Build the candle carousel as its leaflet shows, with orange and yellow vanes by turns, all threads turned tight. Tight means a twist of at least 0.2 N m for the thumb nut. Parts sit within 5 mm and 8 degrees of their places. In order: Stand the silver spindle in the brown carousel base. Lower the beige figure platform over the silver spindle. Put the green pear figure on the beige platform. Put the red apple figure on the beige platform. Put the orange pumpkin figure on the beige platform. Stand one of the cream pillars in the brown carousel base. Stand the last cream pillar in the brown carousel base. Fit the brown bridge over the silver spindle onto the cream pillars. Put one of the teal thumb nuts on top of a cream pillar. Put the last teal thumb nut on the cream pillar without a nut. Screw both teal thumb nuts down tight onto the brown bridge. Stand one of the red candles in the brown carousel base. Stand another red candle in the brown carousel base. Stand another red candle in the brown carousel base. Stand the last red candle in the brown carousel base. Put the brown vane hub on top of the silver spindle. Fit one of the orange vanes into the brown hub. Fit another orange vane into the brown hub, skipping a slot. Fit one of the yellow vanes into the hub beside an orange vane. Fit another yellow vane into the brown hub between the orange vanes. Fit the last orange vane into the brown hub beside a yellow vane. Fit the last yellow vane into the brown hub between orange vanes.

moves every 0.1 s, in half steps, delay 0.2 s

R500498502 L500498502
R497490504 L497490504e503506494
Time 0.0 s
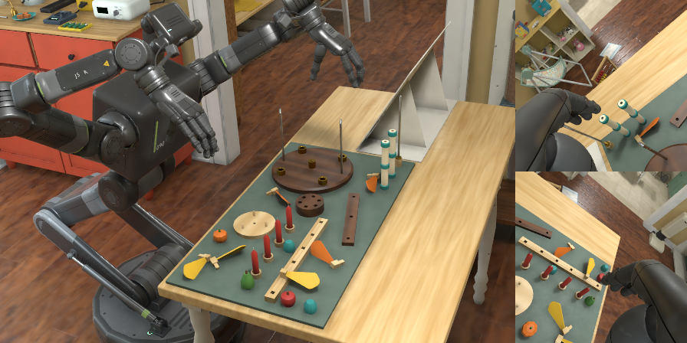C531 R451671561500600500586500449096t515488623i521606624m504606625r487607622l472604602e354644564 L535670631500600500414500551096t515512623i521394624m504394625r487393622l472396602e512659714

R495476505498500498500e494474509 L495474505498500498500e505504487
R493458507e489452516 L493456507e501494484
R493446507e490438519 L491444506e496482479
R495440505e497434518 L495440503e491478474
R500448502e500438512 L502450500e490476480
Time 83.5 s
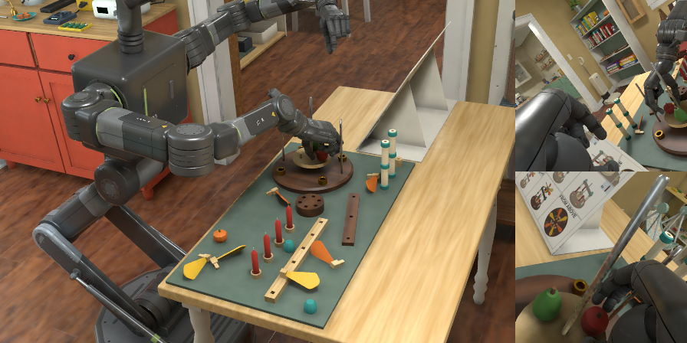C531 R525722629507597525597488522038t514520624i524573625m505573625r490542559l478541553e451668548 L540678706502585448480551583015t515474624i516432625m506456574r490460566l479461560e466670771

R479452470500498500500m500504500r500500502l500500502
R461462448500496500500t500498500m499504500r500500502e460474454
R440480430500494500500l500500502e441480438
R422494418500490502500m499500500r500499501l500500502e422492426
R414502417500488502500m500499500r500499501e412498428
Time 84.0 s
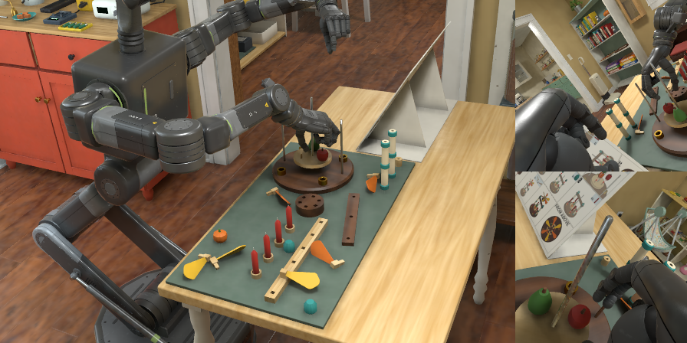C531 R519711621506597524596488524045t515517624i524576625m506578625r490541564l478540557e442661537 L540679706502585448480552583015t515474624i516432625m506456574r490460566l479461560e466670771

R412510414498486502500r500499501e401500430
R412512414498484502500
R412516414497484504500
R412518416499484504500
R412520414499484504500
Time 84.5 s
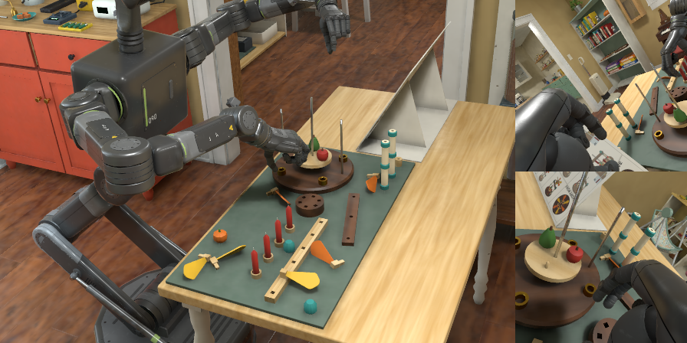C531 R499713600503597524593488534045t515517624i524577625m506577625r490540566l478540559e421662522 L540678706502585448480552583015t515474624i516432625m506456574r490460566l479461560e466670771

R414520415499484504500
R414524417498484502500e387512485
R414528418498484502500e387512493
R420532426500488502500e398514501
R429536436500490502500
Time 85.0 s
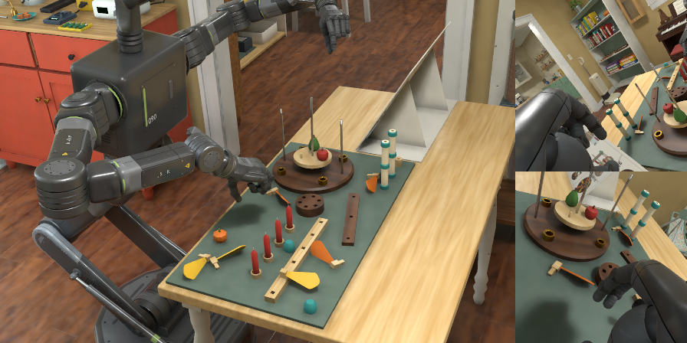C531 R474719576498598522587491548045t515517624i524577625m506577625r490540566l478540559e384666513 L540678706502585448480552583015t515474624i516432625m506456574r490460566l479461560e466670771

R449538456500494502500
R470534476
R489520492500498502500
hold
R500500500
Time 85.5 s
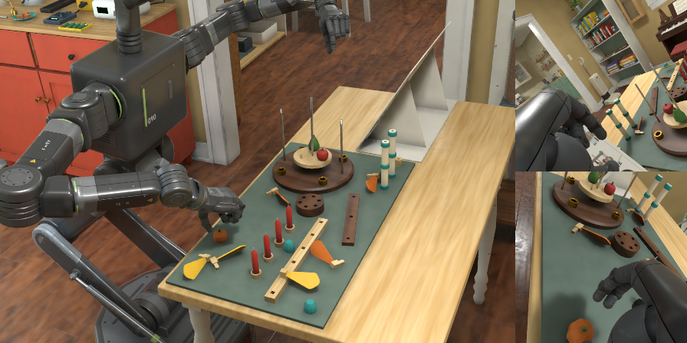C531 R460728564496598522584492553045t515517624i524577625m506577625r490540566l478540559e371669515 L540678706502585448480552583015t515474624i516432625m506456574r490460566l479461560e466670771

hold
hold
hold
R500500498
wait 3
R497514504
R497528506t500503500i500498500m500497500
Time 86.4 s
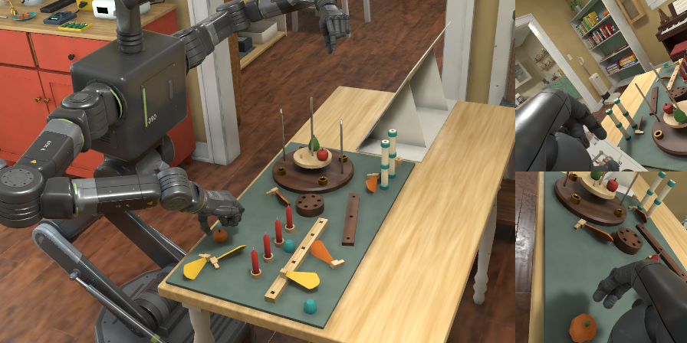C531 R460729564495598521584492554045t515517624i524577625m506577625r490540566l478540559e371669515 L540678706502585448481551583015t515474624i516432625m506456574r490460566l479461560e466670771

R497534507t500505500i500496500m500495500
R499530506t500505500m500495500
R499518504t500504500i500496500m500495500
Rt500504500i500496500m500495500
Rt500504500i500496500m500495500
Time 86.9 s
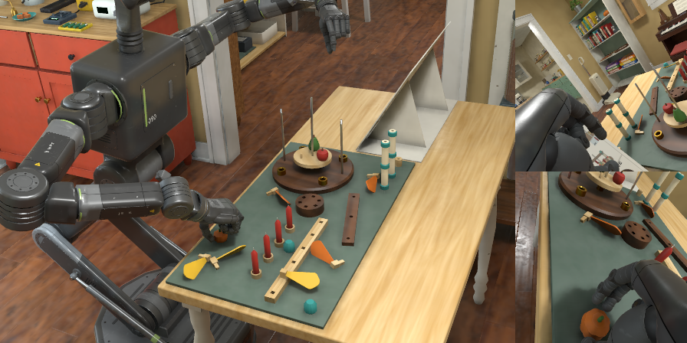C531 R460736566495598521584492554035t515522624i524572625m506571625r490540566l478540559e373671514 L540678706502585448480551583015t515474624i516432625m506456574r490460566l479461560e466670771

Rt500504500i500496500m500495500
Rt500499500i500496501m500500499
Ri500496500m500501499
Rt500503500i500501500m500498500
R498496498t501510498i500499499m500495499r500500499
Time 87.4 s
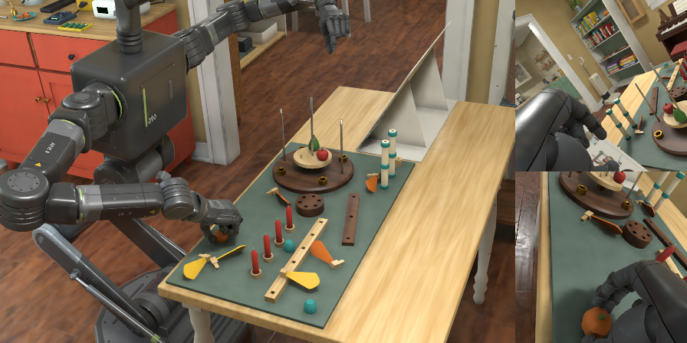C531 R460736566495598521584492554031t515522625i524567626m506569625r490540566l478540559e373671514 L540678706502585448480551583015t515474624i516432625m506456574r490460566l479461560e466670771

R498482498t501514497i499497499m500493498r500500497l501500498
R500464500t501512498i499495499
R500456500t500510498r500500497l501501497
R500462498r500500497
R498476498r500500497l500500498
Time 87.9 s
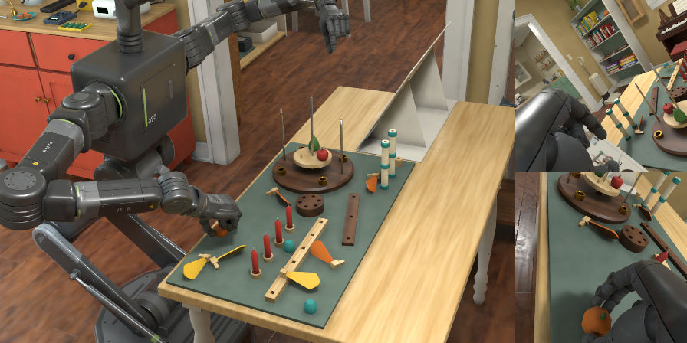C531 R460730566496598521584492554028t515525625i524567625m506568625r490540563l479540557e371670515 L540678706502585448481551583015t515474624i516432625m506456574r490460566l479461560e466670771

Rt500511498m500493498r500500497l500500498
Ri499495499l500500498
R500500500r500501497l500501498
R502498502t501512497l500501498
R512496514500504500500l500501498
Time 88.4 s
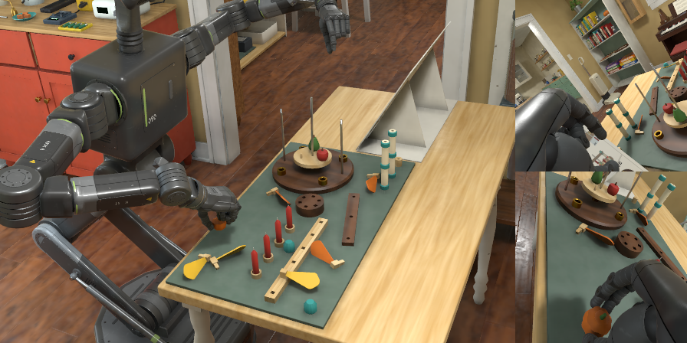C531 R459727565495598521584492554028t515525625i523567625m506568625r490540559l479540554e371669515 L540678706502585448480551583015t515474624i516432625m506456574r490460566l479461560e466670771

R523490529500510500500t501513497r499501499l500501498
R537486550498520502500i500494498m500492497e554488494
R549482564496528501500r500501499e576482494
R552480569494534501500t501514496r500502499e590494499
R550480569494538501500
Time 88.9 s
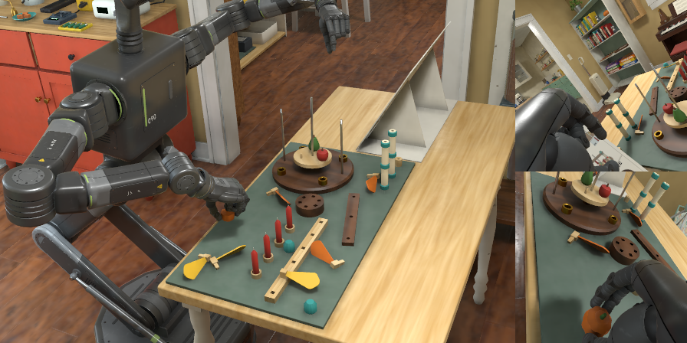C531 R467725575497598520590494542028t515525624i524567625m506568625r490542556l478542551e382667513 L540678706502585448480551584015t515474624i516432625m506456574r490460566l479461560e466670771

R550480567494544499500m500492497
R550480567494548497500
R552478569497552495500
R552478569497552495500
R552480569497554495500e647496573
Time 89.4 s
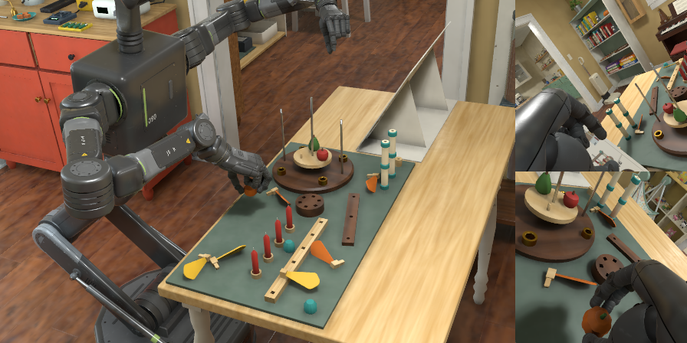C531 R481720594505599514600495504027t515525624i524567625m507568625r490543556l478542551e412669518 L540678706502585448480551584015t515474624i516432625m506456574r490460566l479461560e466670771

R550480569497554495500e642490590
R550480569499552496500e627492602
R552482571499550496500e614496609
R552484571499548496500e600500619
R553486573501546494500e582492624
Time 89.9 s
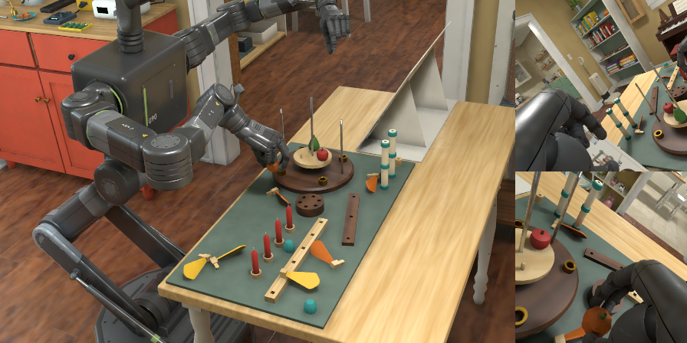C531 R494715611513599509592491462027t515525624i524567625m507568625r490543556l478542551e441668536 L540679706502585448480551584015t515474624i516432625m506456574r490460566l479461560e466670771

R553492575501542494500e567476621
R552498571501534494500e551480616
R539508554501524494500e533502586
R524518535501516496500e518514556
R512516514
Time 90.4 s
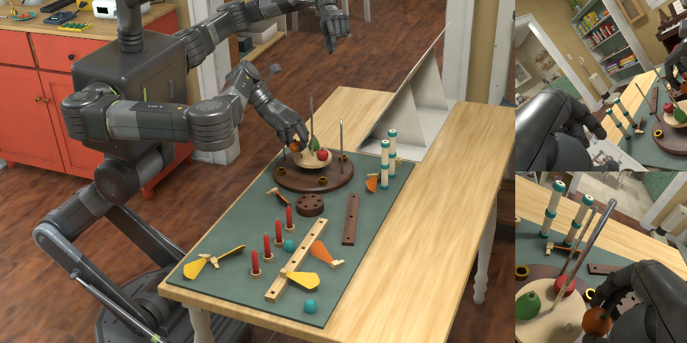C531 R510714631520598503570487429027t515525624i524567625m507568625r490543556l478542551e463665571 L540679707502585448480551583015t515474624i516432625m506456574r490460566l479461560e466670771

R503506505
hold
hold
hold
hold
R498504498500500502500
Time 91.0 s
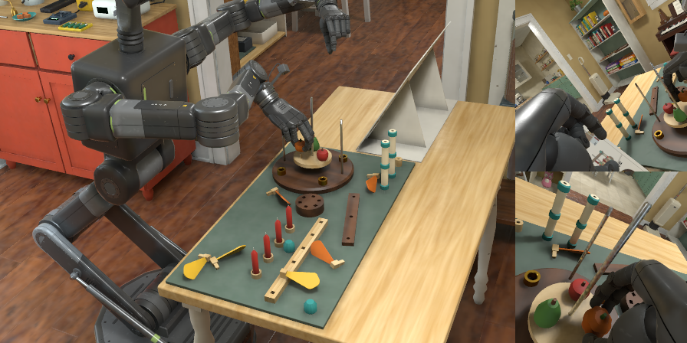C531 R512716633521598502567487427027t515525624i524567625m507568625r490543556l478542551e464667575 L540678706502585448480551583015t515474624i516432625m506456574r490460566l479461560e466669771

R499510496497500506500
R499516496495500505500
R498518498
R498518500498500502500
R498518500
hold
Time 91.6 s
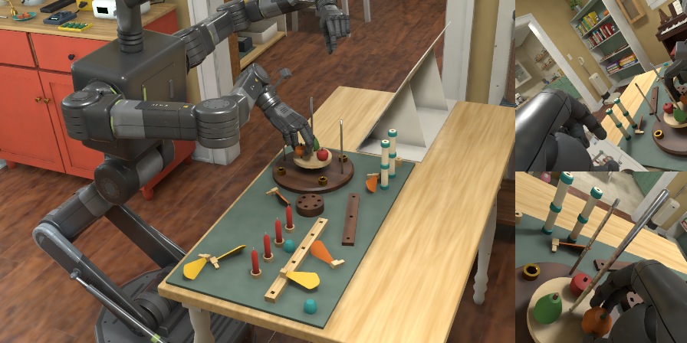C531 R512720633518598499568487427027t515525624i524566625m506568625r490543556l478542551e464669576 L540678706502585448480551583015t515474624i516432625m506456574r490460566l479461560e466669771

R498504498
Rt503514497m499491497
hold
hold
R500492500
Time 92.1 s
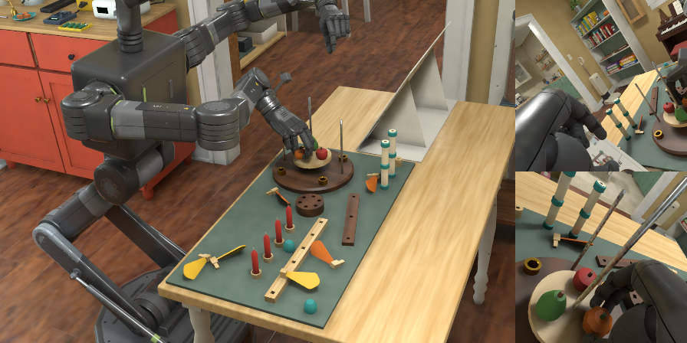C531 R512722633518598499568487427027t515525624i524566625m506567625r490543556l478542551e464670576 L540678706502585448480551583015t515474624i516432625m506456574r490460566l479461560e466669771

R500480500
R500472498t500515497m500493497
R498470498
R498476500
hold
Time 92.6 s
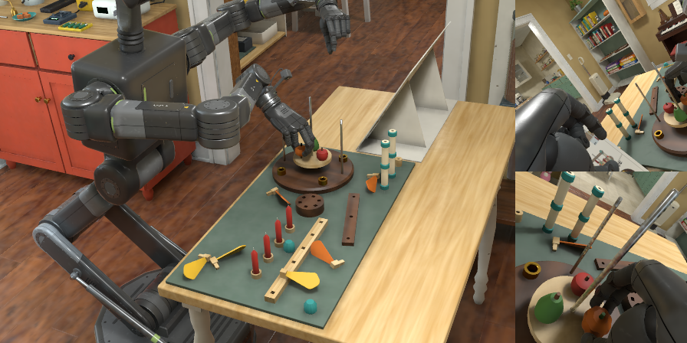C531 R512719633518598499568487427027t517524624i524566625m505567625r490543556l478542551e464668576 L540678706502585448480551583015t515474624i516432625m506456574r490460566l479461560e466669771

hold
R498498498502500498500
R496500497507500495500
R494500497512500492500e497502485
R494500497512500490500
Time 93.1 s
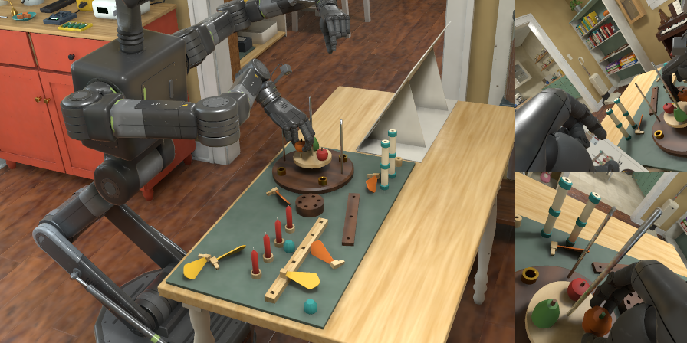C531 R512716633518598500567488427027t516525624i524566625m505567625r490543556l478542551e464667575 L540678706502585448480551583015t515474624i516432625m506456574r490460566l479461560e466669771

R494498497512500490500
R496498499509500494500
R496498497t499514497
hold
hold
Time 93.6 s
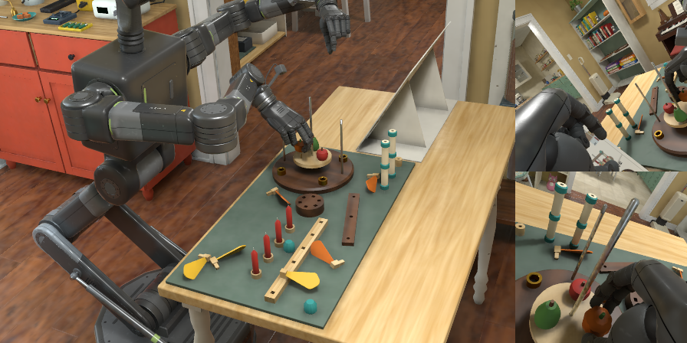C531 R512717633525596510567490426027t516525624i524566625m505567625r490543556l478542551e463668570 L540678706502585448481551583015t515474624i516432625m506456574r490460566l479461560e466670771

R498506500
R498514500
R498518498
R498518498
R498516498
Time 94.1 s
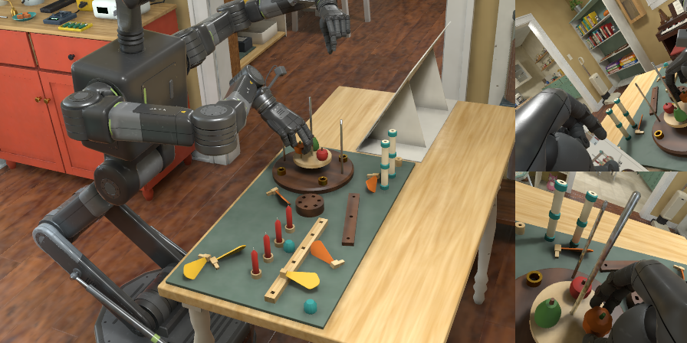C531 R511718633525596509567490426027t515525624i524566625m505567625r490543556l478542551e463669571 L540678706502585448480551583015t515474624i516432625m506456574r490460566l479461560e466670771

R498514500
R498508500
hold
hold
R499498496500490500500e496506489
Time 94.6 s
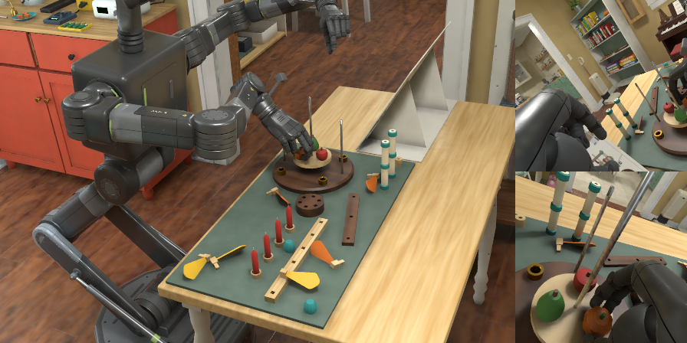C531 R512723633525596509567490426027t515525624i524566625m505567625r490543556l478542551e463672571 L540678706502585448480551583015t515474624i516432625m506456574r490460566l479461560e466670771

R501498492500478500500e490516476
R502498488500470500500e485510462
R505498487500466500500
R507498487500462498500
R506498489500460498500
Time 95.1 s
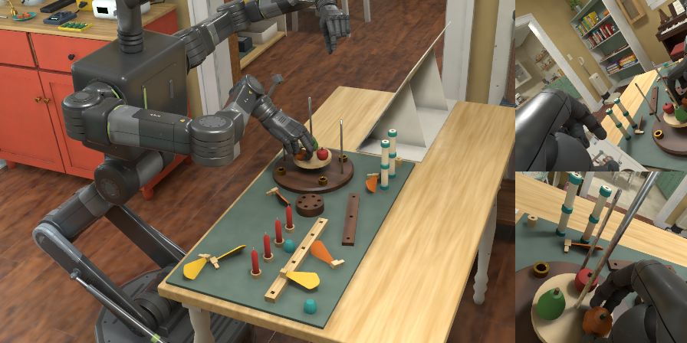C531 R512723632523596513578490438027t515525624i524566625m505567625r490543556l478542551e460674563 L540678706502585448481552583015t515474624i516432625m506456574r490460566l479461560e466669771

R506498489500462500500t502515497i498494499m501492498
R506498489500462500500
R508498489500462500500e478490463
R508498491500464500500e482488468
R507498493500470498500e486494477
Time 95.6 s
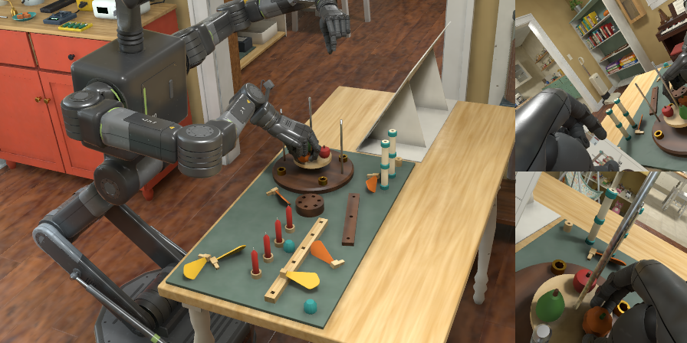C531 R514722629517596520595490470027t515525625i523566625m506568625r490543556l478542551e454672551 L540678706502585448480551583015t515474624i516432625m506456574r490460566l479461560e466669771

R505498495502478498500e489498484
R503498496502488500500
hold
hold
Rt501511498i499495499m500494498
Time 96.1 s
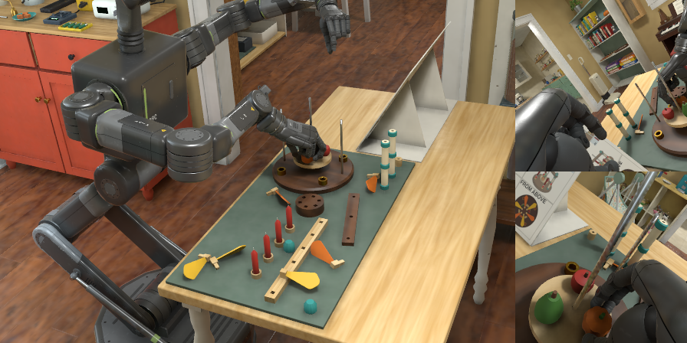C531 R516722628513596524599490490027t515525625i523566625m506568625r490543556l478542551e451671547 L540678706502585448481551583015t515474624i516432625m506456574r490460566l479461560e466670771

Rt500504499i500498499m500498499
Rt500499500i500501500m500501500
Rt500499500m500501500
Rt500499500i500502500m500502500
Rt500498500i500503500m500503500
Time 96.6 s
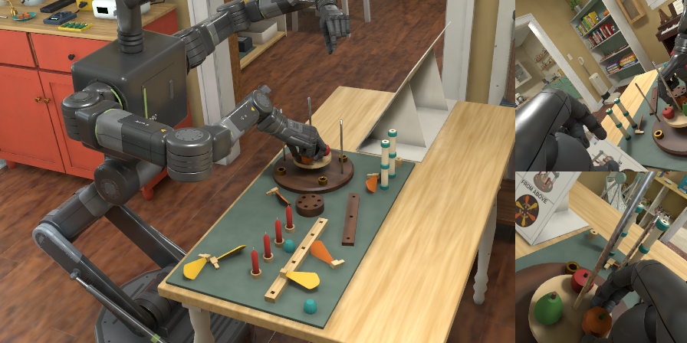C531 R516723628512596524599490490030t515523625i524567625m506569625r490543556l478542551e451671547 L540678706502585448480551583015t515474624i516432625m506456574r490460566l479461560e466670771

Rt500495500i500506500m500506500r500499501l500499501
R496496499i500506500r500499502
R495480495r500498506l501498505
R494460489t500504500i500498500m500497500r500498509l501498508
R495444481498500500500t500508499i500497500m500497499
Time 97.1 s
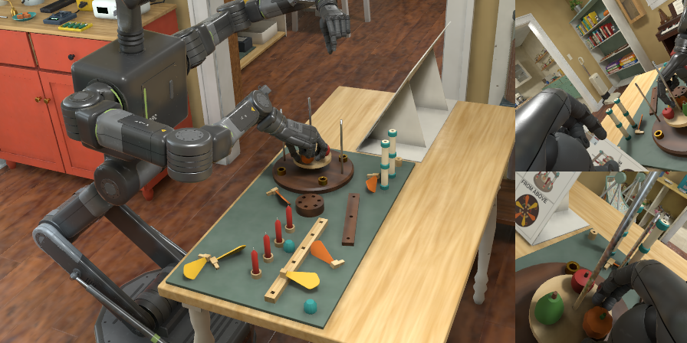C531 R516723628512596524599490490040t515519625i524573625m506574625r490542557l478541551e451671547 L540678706502585448480551583015t515474624i516432625m506456574r490460566l479461560e466670771

R501438472t500504499i500499500m500498500
R521440453494498501500i500499500m500499500e485452485
R543446433490498500500t500498500
R564452422487496502500
R578462423487496502500
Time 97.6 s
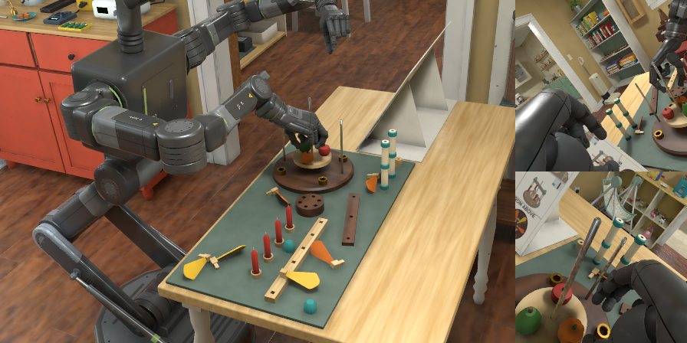C531 R517709621512597522599490490034t515523624i524572625m506572625r490540566l479539559e448662543 L540678706502585448480551583015t515474624i516432625m506456574r490460566l479461560e466670771

R590466444485496501500
R599466470484496501500e542476559
R606466500484496501500
R608470521485498501500
R596484528488498500500
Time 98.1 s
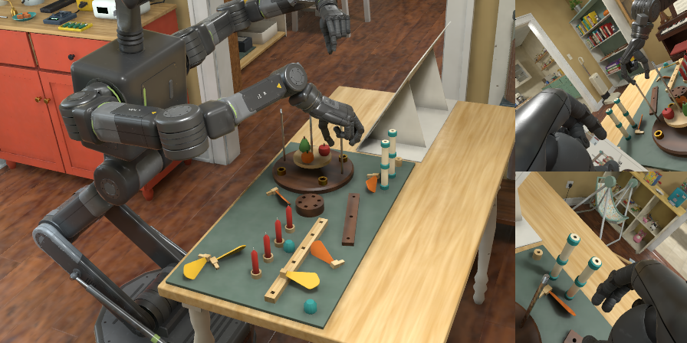C531 R542698605509599508600491496034t515522624i523571625m506572625r490540566l479539559e454654553 L540678706502585448480551584015t515474624i516432625m506456574r490460566l479461560e466669771

R581500525492498499500
R552518516494500499500
R527526509496500499500
R507520503
R500506502
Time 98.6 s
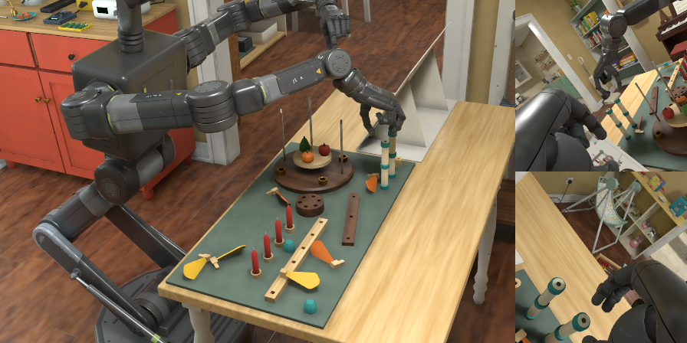C531 R562697610507600501600493498034t515522624i523571625m506572625r490540566l479539559e463657574 L540679706502585448480551584015t515474624i516432625m506456574r490460566l479461560e466669771

hold
hold
hold
hold
hold
hold
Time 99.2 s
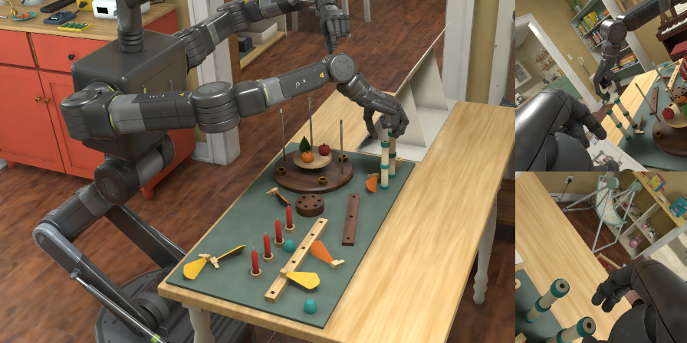C531 R564700611508600500600492499034t515522624i523571625m506572625r490540566l479539559e464658576 L540678706502585448480551583015t515474624i516432625m506456574r490460566l479461560e466669771

R496496499
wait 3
R498516498
R498536498t500502500i500498500m500498500
R500546498t500504500i500496500m500495500
R500536500i500496500
R498522500t500504500i500496500m500495500
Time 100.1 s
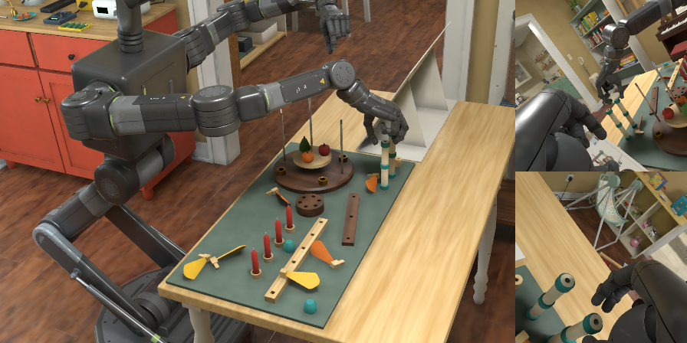C531 R564706611508600500600492498031t515524624i523569625m506569625r490540566l479539559e464662576 L540678706502585448480551584015t515474624i516432625m506456574r490460566l479461560e466669771

Rt500503500i500496500m500495500
Rt500503500i500496500m500495500
Rt500503500i500496500m500495500
Rt500504500i500496500m500495500
R498498500t500504500i500496500m500495500
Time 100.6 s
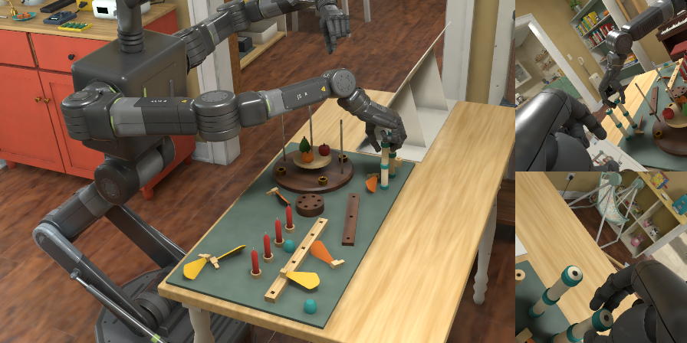C531 R564710611508600500600492499020t515528624i523564625m506562625r490540566l479539559e464664576 L540678706502585448480551583015t515474624i516432625m506456574r490460566l479461560e466669771

Rt500504500i500495500m500495500
Rt500499500i500495500m500500499
Ri500495500m500501499
R496494499t500505499i500499500m500497499
R496476499t501512497i499498498m500494498r500500498l500500498e499482504
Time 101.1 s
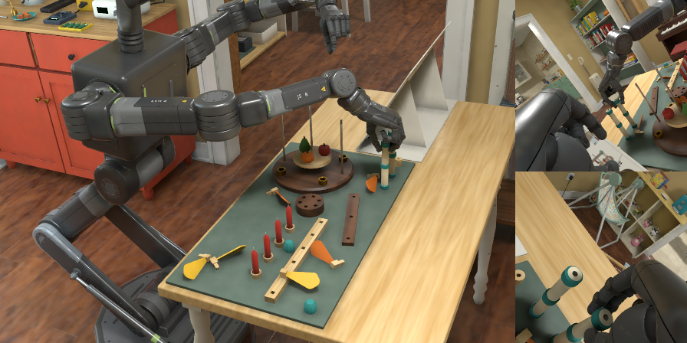C531 R565710611508600500600492498014t515529625i524557626m506559625r490540566l479539559e465664577 L540678706502585448480551583015t515474624i516432625m506456574r490460566l479461560e466669771

R496454499i499499499m500494499r500500497l501500497
R496444499t501511497i499497498m499494498r500500497
R496448499i499496498r500500497l501501497
R498468500i499495498r500500497
Rt500511497m500494497r500500497l500500498
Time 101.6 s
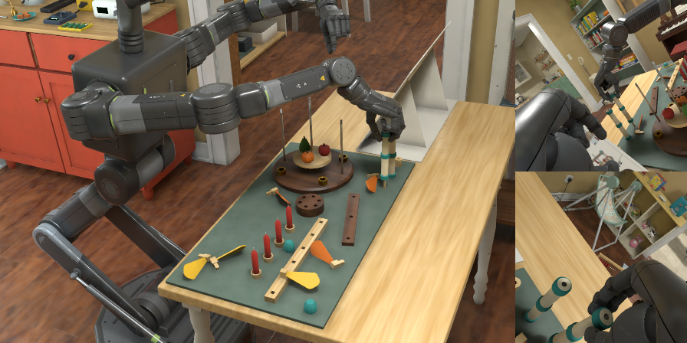C531 R564700611508600500600492498011t516532624i523558625m506558626r490540562l479540556e464658577 L540678706502585448481551583015t515474624i516432625m506456574r490460566l479461560e466670771

Rr500500497l500500498
hold
R492496499r500501498l500501498
R480488500t500512497m500494497r500501498l500501498
R463478501
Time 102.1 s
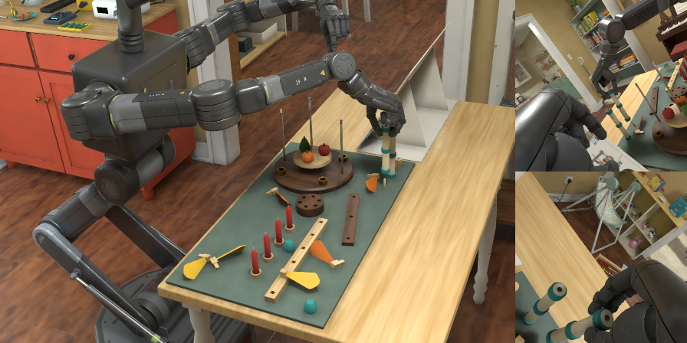C531 R564699611508600500600492499011t516532624i523558625m506557625r490540558l479540553e464657577 L540678706502585448480551583015t515474624i516432625m506456574r490460566l479461560e466670771

R440466503498500500500m499493497r500501499l500501499
R420456505t500513496e471456439
R404444512t500514495i499494498m499492496r499501499e466446443
R397440517498500502500r499501499e464444452
R398440523r499501499
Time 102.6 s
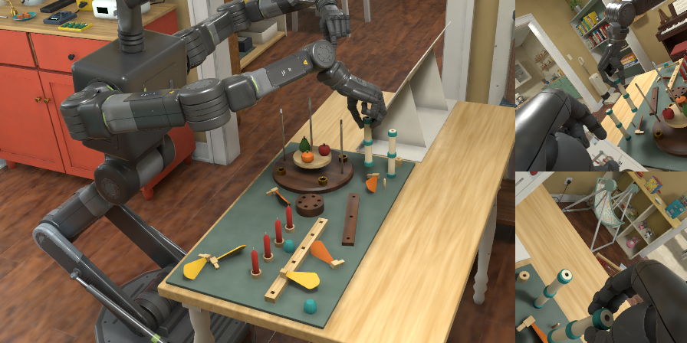C531 R548689612509600499600491498010t516532624i523558625m506557625r490542556l478542551e457648562 L540678706502585448481552583015t515474624i516432625m506456574r490460566l479461560e466669771

R399438530497500504500t500514496
R403434539497500504500
R408436548497500504500
R413436561497500504500e489444528
R419438570495500503500e492440543
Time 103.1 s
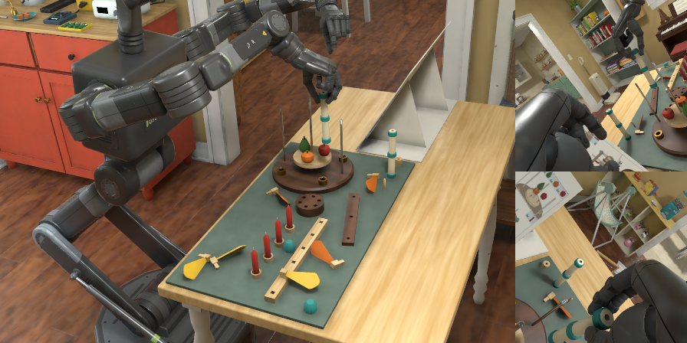C531 R522674621508600496600492498010t516533624i523558625m506557625r489542556l478542551e450635557 L540678706502585448480551583015t515474624i516432625m506456574r490460566l479461560e466670771

R428442578e495442556
R436450581498500502500
R445462575e498458563
R454480560e488454555
R468502539500500502500e482456541
